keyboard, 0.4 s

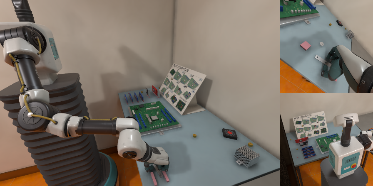R 41 509 364, 0 100 0, 92 0 40, 13, tips 17 27 107, 18 67 108, 6 44 75, -10 40 67, -21 39 59. Base. Camera 510, -2 41 91, 100 6 0

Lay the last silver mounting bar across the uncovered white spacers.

> f1 s1 x1
